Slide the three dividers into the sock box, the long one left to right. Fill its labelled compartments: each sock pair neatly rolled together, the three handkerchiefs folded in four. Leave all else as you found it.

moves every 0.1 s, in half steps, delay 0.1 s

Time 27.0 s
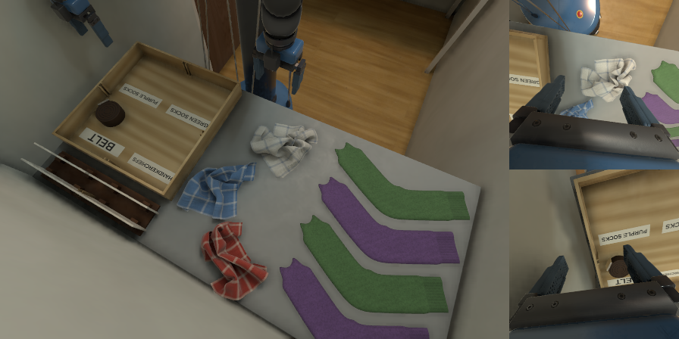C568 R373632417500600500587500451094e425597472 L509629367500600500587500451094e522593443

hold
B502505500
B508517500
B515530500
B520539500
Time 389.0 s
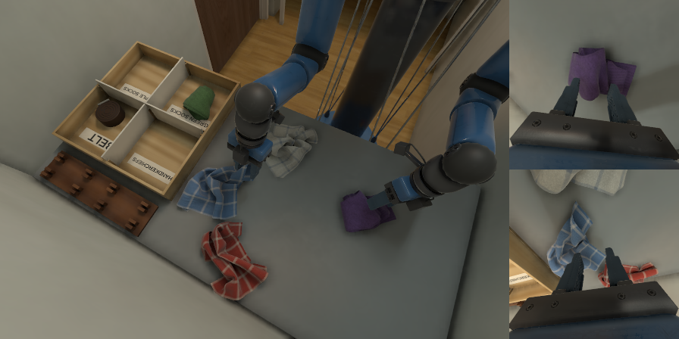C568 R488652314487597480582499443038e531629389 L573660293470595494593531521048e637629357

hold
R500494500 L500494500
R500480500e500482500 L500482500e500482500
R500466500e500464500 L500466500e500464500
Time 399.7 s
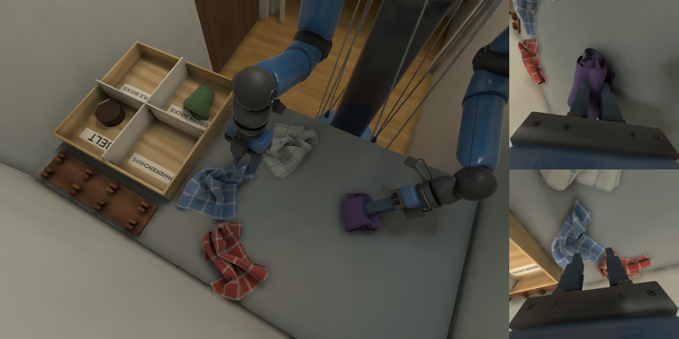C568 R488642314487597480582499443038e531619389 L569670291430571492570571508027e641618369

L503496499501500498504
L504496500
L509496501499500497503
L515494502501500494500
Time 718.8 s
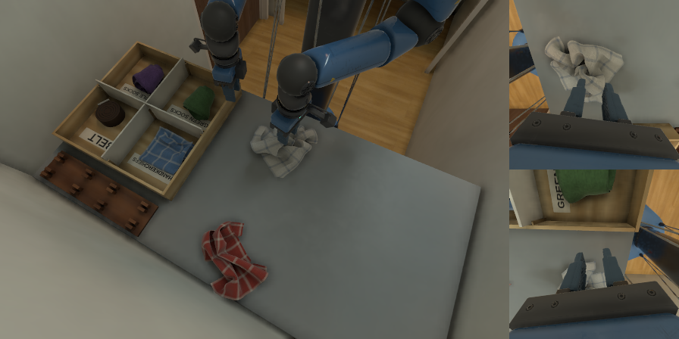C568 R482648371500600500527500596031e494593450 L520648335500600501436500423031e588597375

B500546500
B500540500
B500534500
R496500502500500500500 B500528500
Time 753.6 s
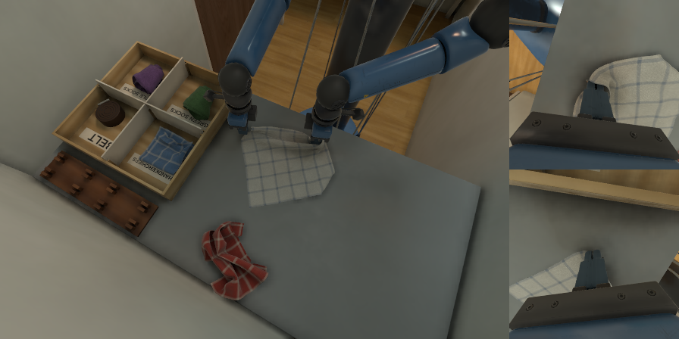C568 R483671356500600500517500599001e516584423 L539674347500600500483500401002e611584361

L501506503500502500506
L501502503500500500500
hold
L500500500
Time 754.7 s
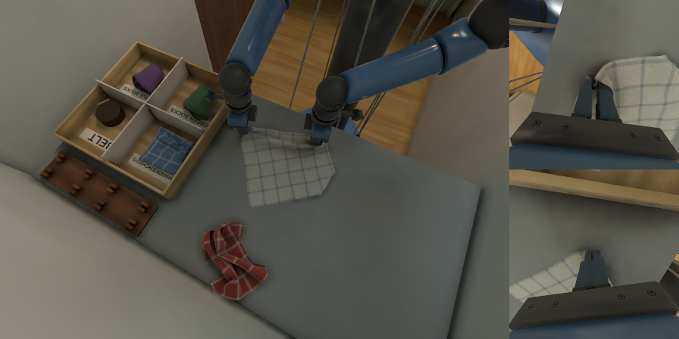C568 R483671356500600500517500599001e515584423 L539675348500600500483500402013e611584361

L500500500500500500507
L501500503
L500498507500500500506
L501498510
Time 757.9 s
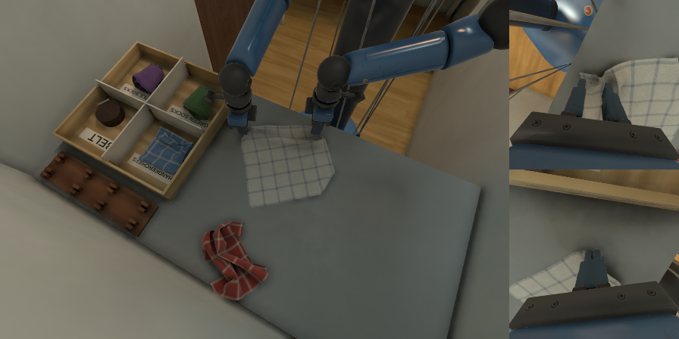C568 R483671356500600500517500599001e516584423 L540670357500600500488500401030e615584360

hold
hold
hold
L501502505497500501500
L502506513
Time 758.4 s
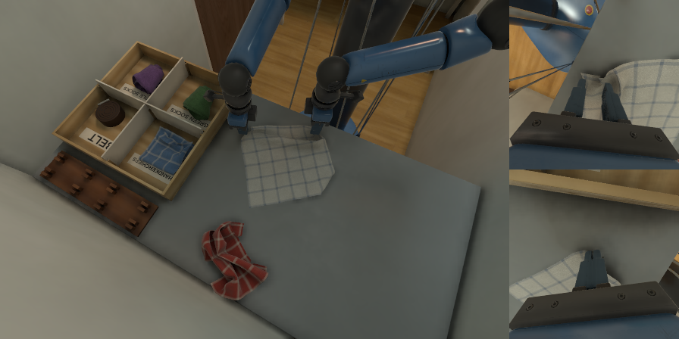C568 R483671356500600500517500599001e515584423 L539671358500600500488500401030e614584360

L501508514496500500500
L501506510496500500500
L500504507
hold
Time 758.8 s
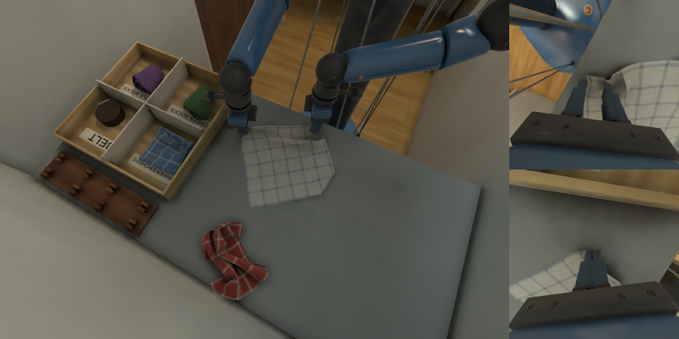C568 R483671356500600500517500599001e515584423 L540672360500600497488497401030e614584360

hold
hold
L500500500
L500502500
L500504500
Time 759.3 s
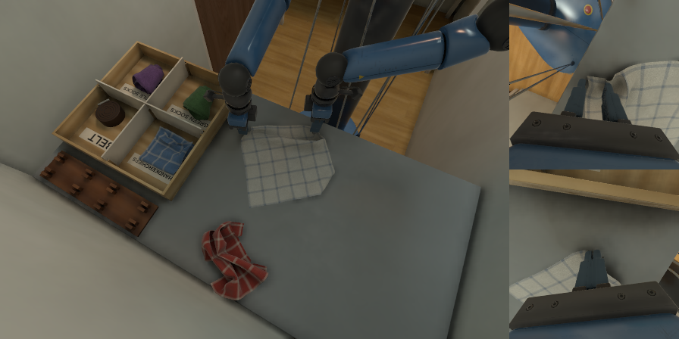C568 R483671356500600500517500599001e515584423 L540673361500600497488497401030e614584360

L500506500
L500506500
L500504500
L500504500
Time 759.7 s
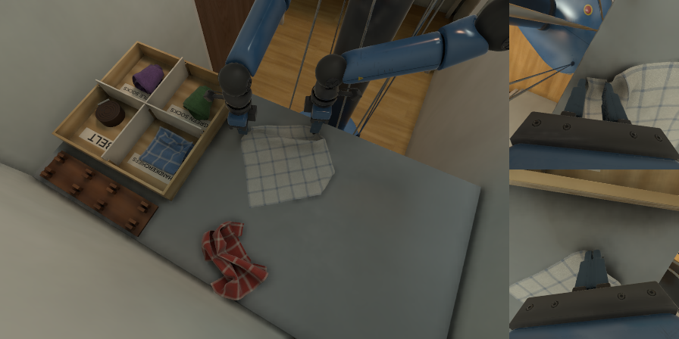C568 R483671356500600500517500599001e516584423 L540674361500600497488497401030e613584360

L500504500
L499504497499500502495
L500506496
L500504496500500500490
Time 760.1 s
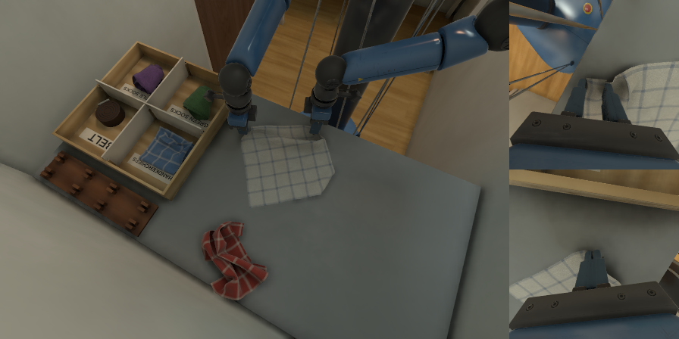C568 R483671356500600500517500599001e516584423 L540675360499600496488496401030e613584360

L499502495
L499504495500500500495
L499504495
L500504493500500500493
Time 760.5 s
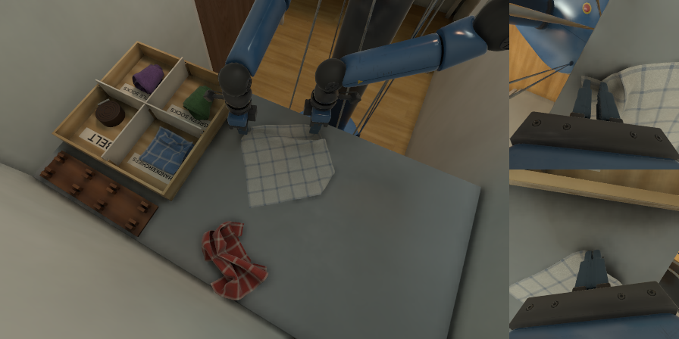C568 R483671356500600500517500599001e516584423 L539676359499600497488497401015e613584360

L501504491500500500493
L500504493500500500495
L500506496
L501506498
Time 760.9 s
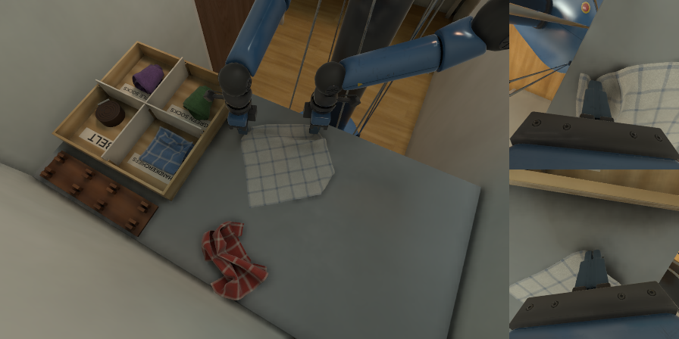C568 R483671356500600500517500599001e516584423 L539677357499600497488497401000e612584360

L500504500
L500504500
hold
hold
L500494500
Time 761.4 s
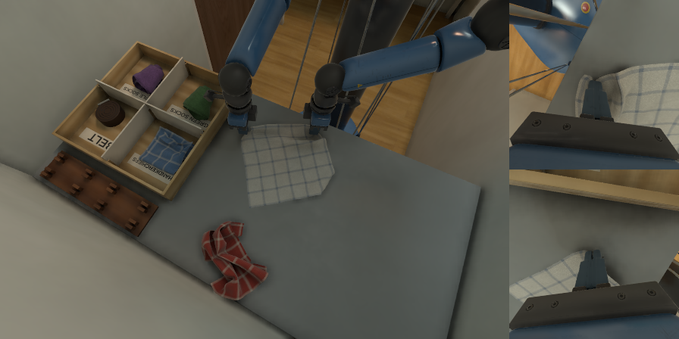C568 R483671356500600500517500599001e515584423 L539677357499600497488497401000e612584360

L500486500
L500484500
L500486500498502499510
L500488500498502499509
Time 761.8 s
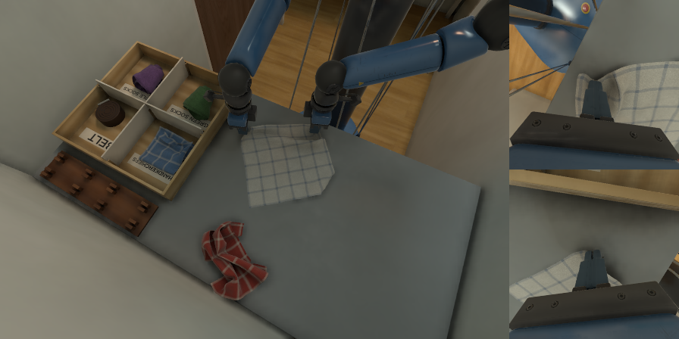C568 R483671356500600500517500599001e515584423 L539674357499600496488496401000e613584360

L502490501500500500516
L502492501
L503492499500500500523
L504494500
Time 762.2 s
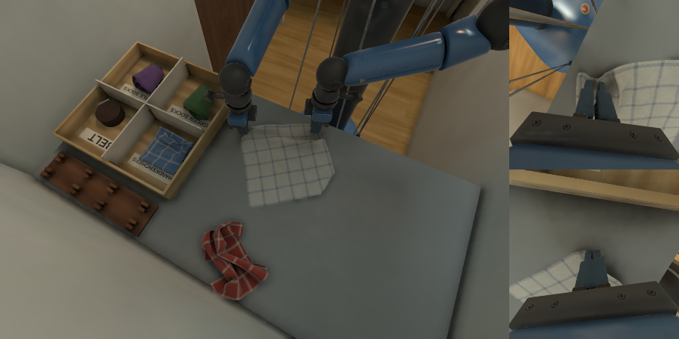C568 R483671356500600500517500599001e516584423 L540672357500600496487496401012e614584360

L506496501500500500520
L505496503
L505498503
hold
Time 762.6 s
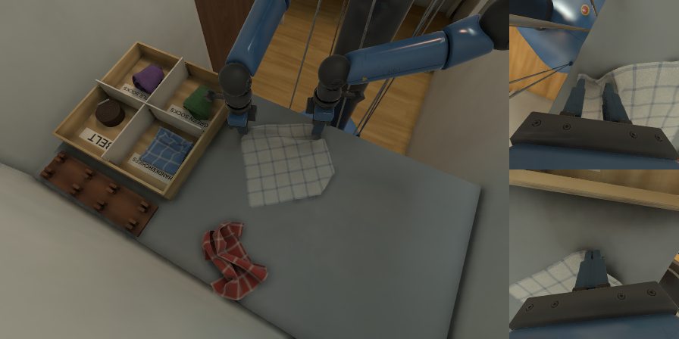C568 R483671356500600500517500599001e516584423 L541672358499600496488496401032e616584360

hold
hold
L503504502
L505508503
L505512503500498500500
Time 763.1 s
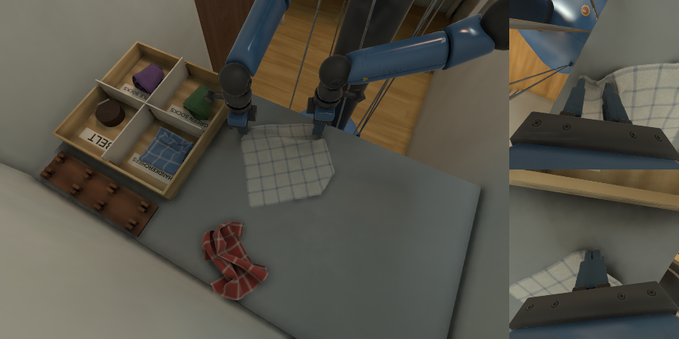C568 R483671356500600500517500599001e516584423 L542673358500600496487496401032e616584360

L501510503
L499510502
L500510500
L500510500
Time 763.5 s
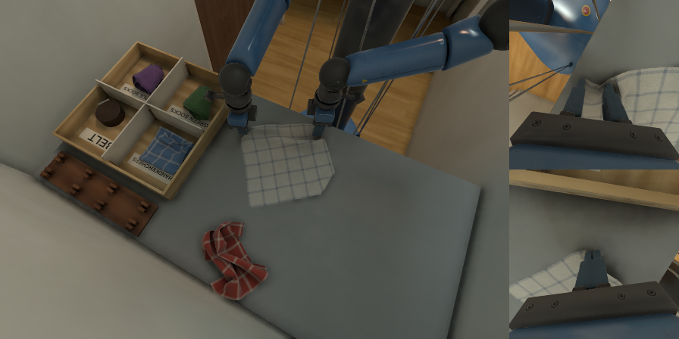C568 R483671356500600500517500599001e516584423 L542675359500600496488496401032e615584360

L500508500
hold
L500502500
L500500500
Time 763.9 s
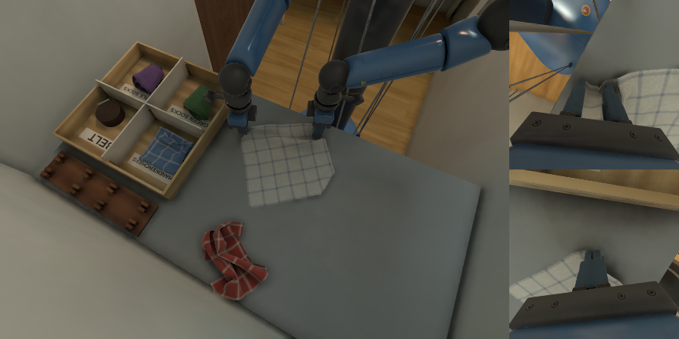C568 R483671356500600500517500599001e515584423 L542677359500600496488496401032e614584360

L500500500500500500497
L500500500500500500490
L500502500500500500490
L500504500500500500507
L500504500
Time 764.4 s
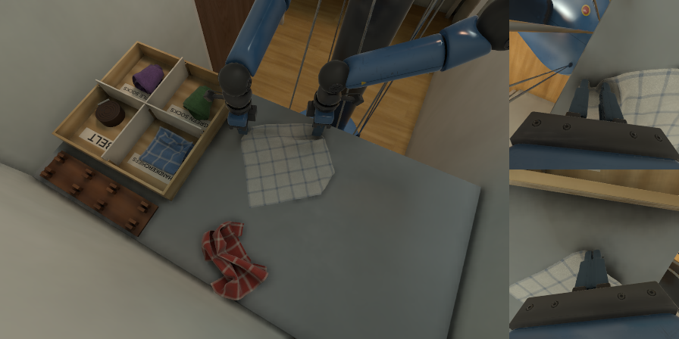C568 R483671356500600500517500599001e515584423 L542677359500600496488496401022e614584360

L500504500
L500504500
L500506500
hold
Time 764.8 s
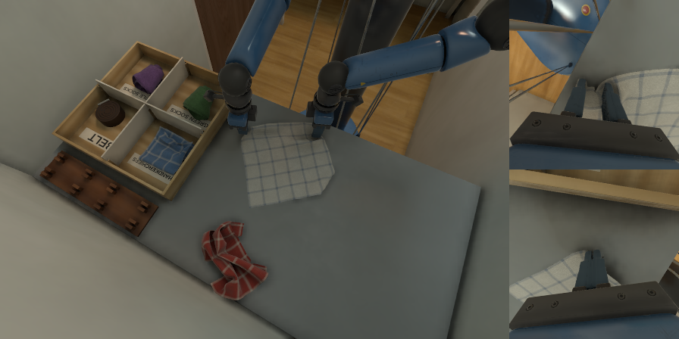C568 R483671356500600500517500599001e515584423 L542677358499600496488496401030e614584360

L503506499498500499494
L501506498
L500506496500500500490
L501506494
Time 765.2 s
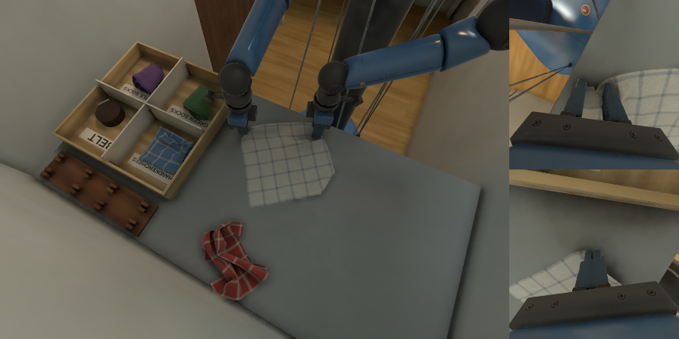C568 R483671356500600500517500599001e515584423 L542677358499600496488496401026e614584360

L502504492498500499490
L502504492
L501506491498500499492
L499506490500500500492
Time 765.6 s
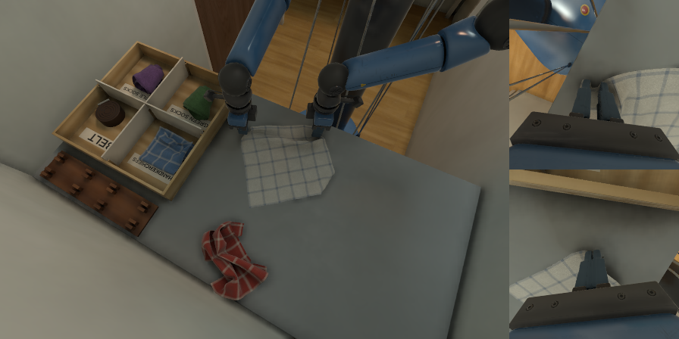C568 R483671356500600500517500599001e515584423 L541677357500600496488496401007e614584360

L500504488500500500495
hold
L502506497
hold
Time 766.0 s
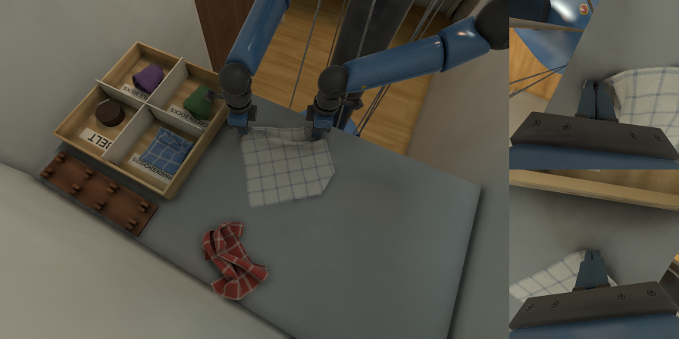C568 R483671356500600500517500599001e515584423 L541677356499600496488496401002e613584360

hold
hold
L502496497
L502486497
L501480498
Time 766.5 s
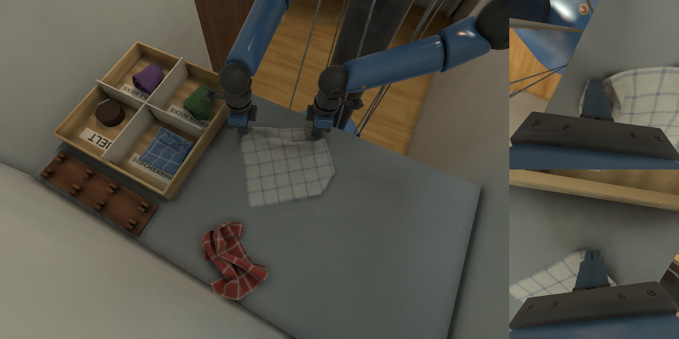C568 R483671356500600500517500599001e515584423 L542677355499600496488496401000e614584360

L500480500499500497509
L499484502
L499484502500500500517
L501486503
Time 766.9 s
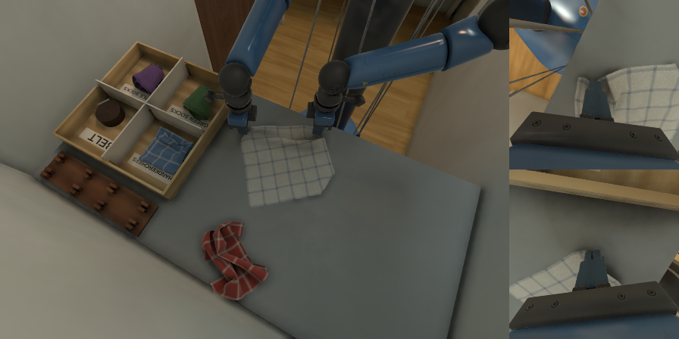C568 R483671356500600500517500599001e516584423 L541673355500600496488496401000e615584360

L499488502500500500525
L498488503
L497488505500500500509
L497490505
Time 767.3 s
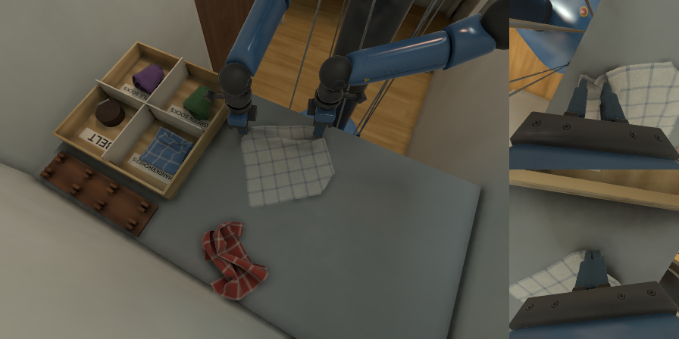C568 R483671356500600500517500599001e516584423 L541670356500600496488496401032e616583360

L497494505
L498496503
L499498502
hold
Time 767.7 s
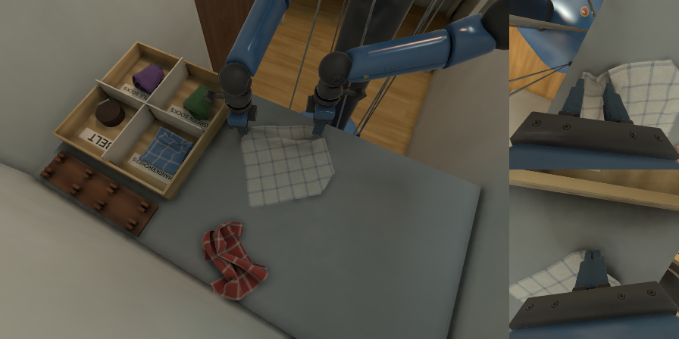C568 R483671356500600500517500599001e516584423 L541669357500600496488496401034e616583360

hold
L496504500500502500500
L491510499
L492512498502504501500
L494512499502504501497
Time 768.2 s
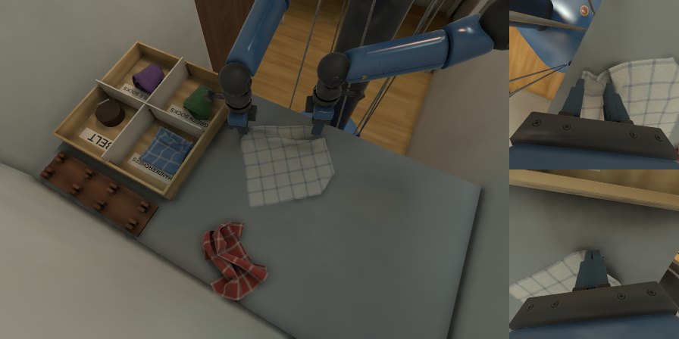C568 R483671356500600500517500599001e516584423 L539670357500600496487496401034e614584360

L496512500
L497514501499504502500
L499514502
L500516500
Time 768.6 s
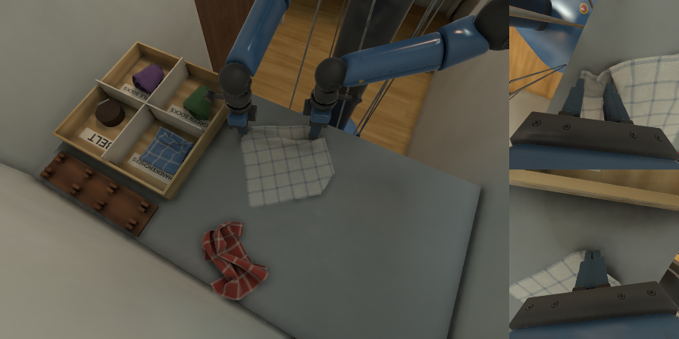C568 R483671356500600500517500599001e516584423 L539673357499600496484496401031e613584360

L500516500
L500516500
hold
hold
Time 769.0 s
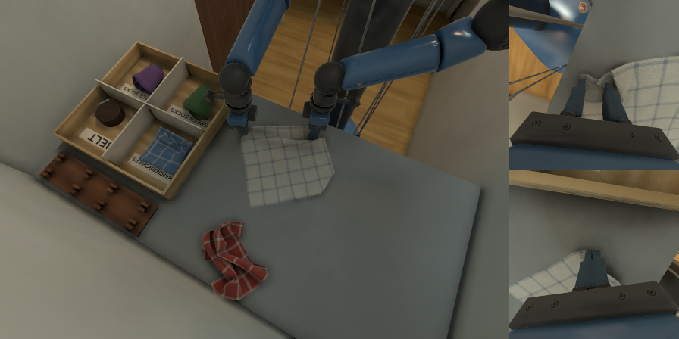C568 R483671356500600500517500599001e516584423 L539677357499600496484496401031e611584360

hold
L502502501
L500504500
L500506500
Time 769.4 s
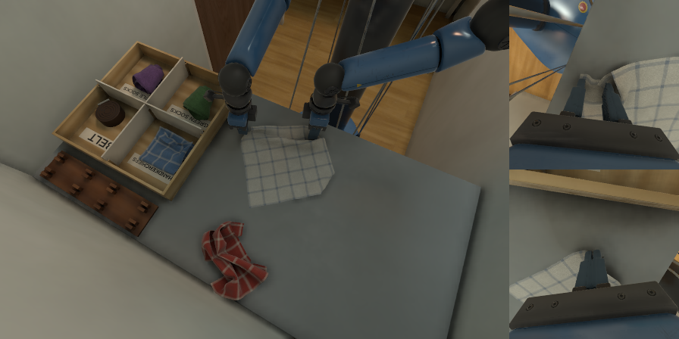C568 R483671356500600500517500599001e516584423 L539677357499600496484496401031e611584360

L500506500
L500506500
hold
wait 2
L499504497500500500494
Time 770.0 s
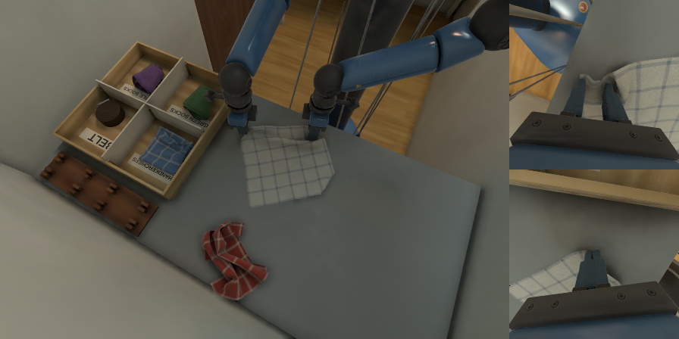C568 R483671356500600500517500599001e515584423 L539677357499600497484497401031e611584360

L500504496
L500506493500500500490
L500504493
L501504491497500501490
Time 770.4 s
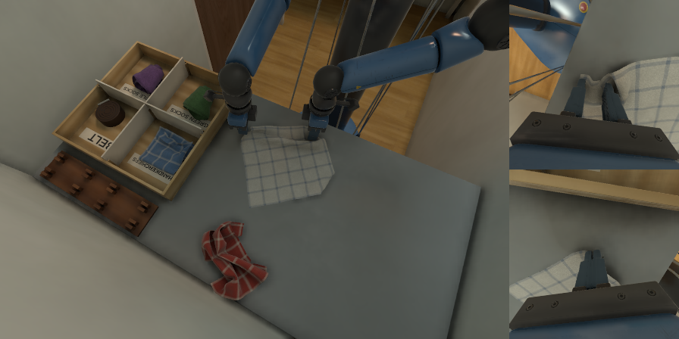C568 R483671356500600500517500599001e515584423 L538677356499600498484498401022e611584360

L501504491
L501506491500498500493
L499506490500500500493
L501506491
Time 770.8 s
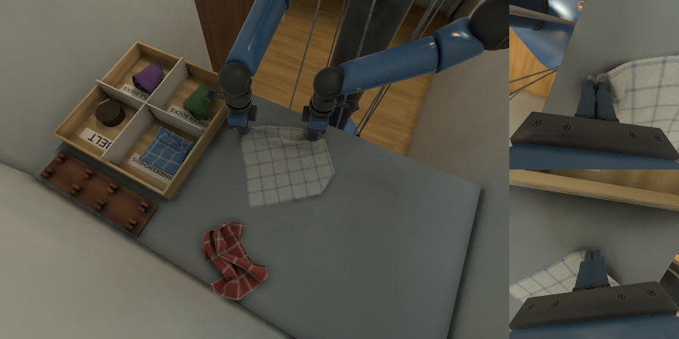C568 R483671356500600500517500599001e515584423 L538677354499600497484497401005e610584360

hold
L502504497
hold
hold
hold
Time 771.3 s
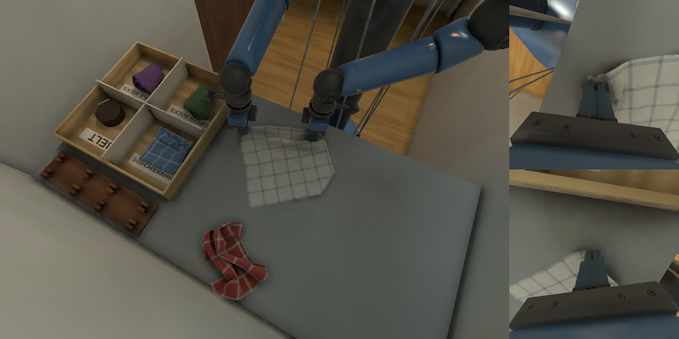C568 R483671356500600500517500599001e515584423 L538677353499600497484497401005e610584360

R500496500 L501494498501500498500
R503494499 L501482498503500499500
R503490499 L501472498504500500495
R501484498 L502466497
R501478498499500502500 L502462492501498498500
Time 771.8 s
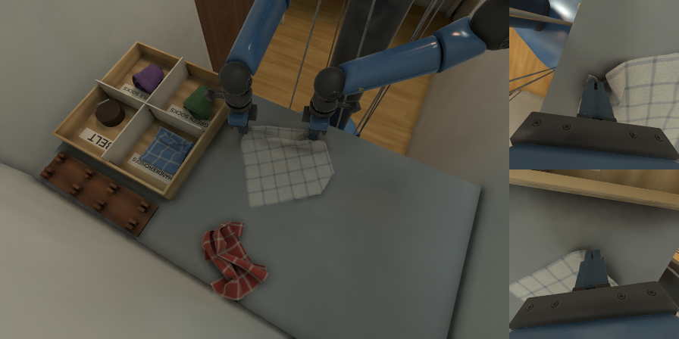C568 R483670356500600500517500599001e516584424 L538673353499600499484499401003e613584361

R501470498497498501500 L502458489498496499500
R500460496496496500500 L498450487496496500500
R499452495 L499446486
R497446494497498501500 L499442486497498501500
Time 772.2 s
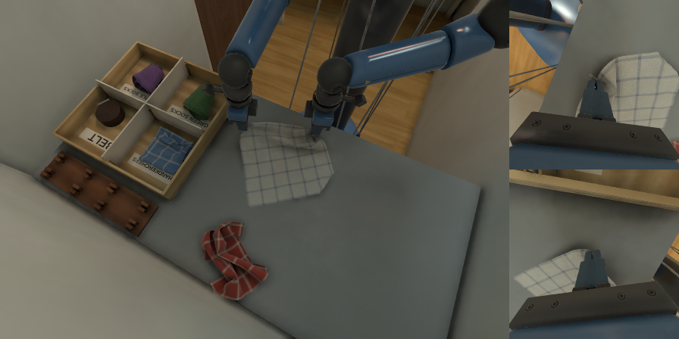C568 R483662355500600497515503599001e517583426 L538663350500600498486498401002e615584361

R498442492497496501500 L500442484496496500500
R498442492497496501500 L498444483
R498444492497496501500 L498446483496498500500
R499448490496498500500 L498446483
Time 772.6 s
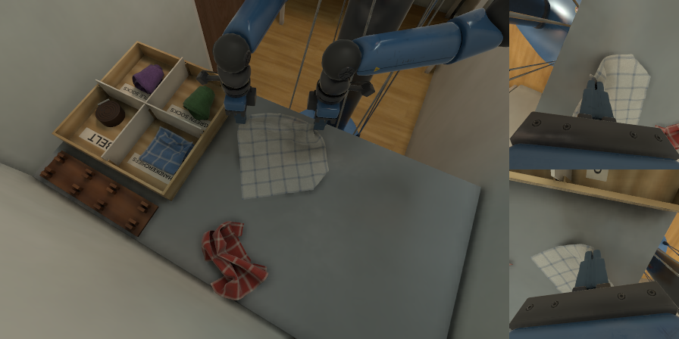C568 R483649353499600495513505599001e518583428 L538650347499600495488495401002e617583362

R499450490496502500500 L500448484496500500500
R497448489495502501500 L500448484493502500500
R498448487495502501500 L500450484493504500500
R500450488495502501500 L499450486495502501500
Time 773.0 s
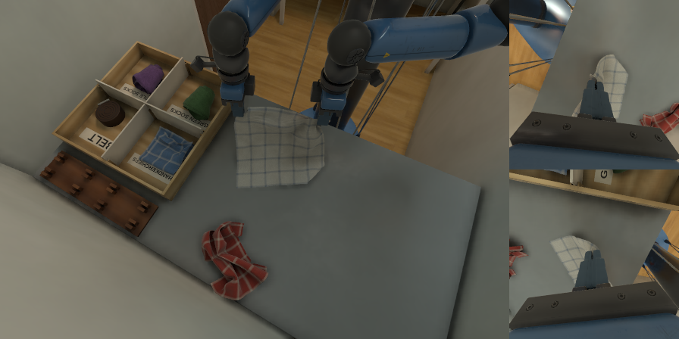C568 R482638351498600491513509599001e518583428 L538638343499600491487491401002e617583362

R500452488496502500500 L497452485495502501500
R499456490496502500500 L498456487494502499500
R498460492493502500500 L499460490494502499500
R499462495 L498464492496502500500
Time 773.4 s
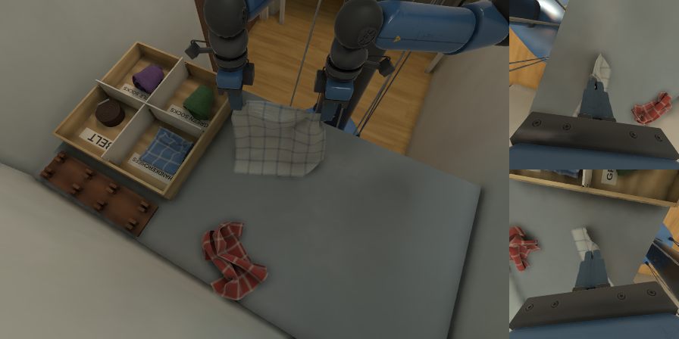C568 R482627349498599487515513598001e518583427 L538628340498599487486487402002e616583362

R499466497497502501500 L499466495497502501500
R499468497497502501500 L500466496496500502500
R498470499496500500500 L500470496495500501500
R498470499496500500500 L500472496
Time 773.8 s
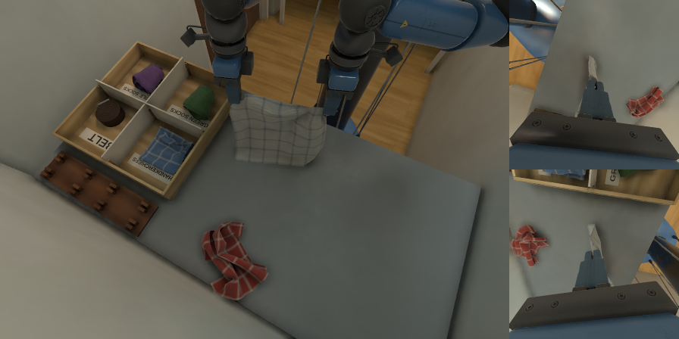C568 R482620348497599484516516597001e517583427 L538620339497599484485484403002e615584362

R500474500497502501500 L499472497496502500500
R501476498497502501500 L499474497
R499476497497500501500 L499478497497500501500
R499478497496500500500 L499480497496500500500
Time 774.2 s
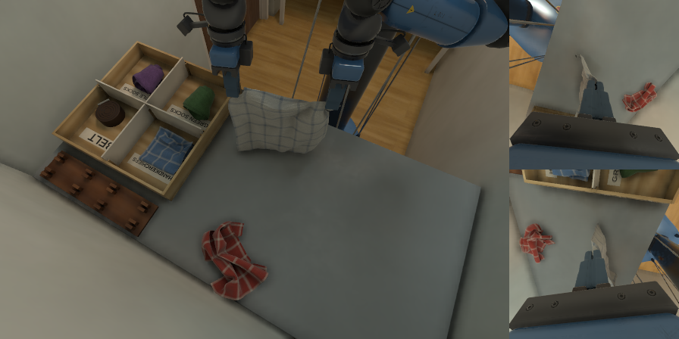C568 R482614348497598482517519597001e517583426 L537615338497598481484481403002e614584362

R501484498 L499482497
R500490500497500501500
L500498500
hold
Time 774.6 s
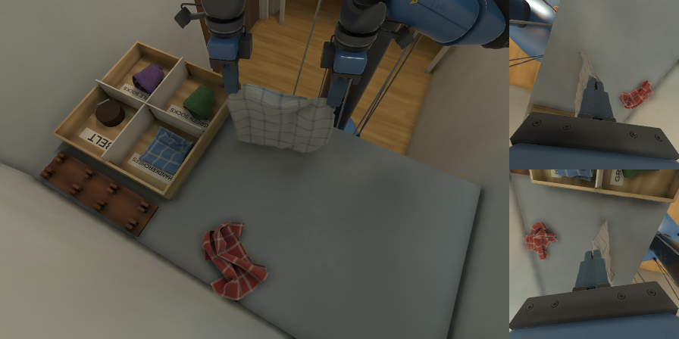C568 R482611347496598479517521596001e517583426 L537612338497598480484479404002e612584361

hold
hold
hold
hold
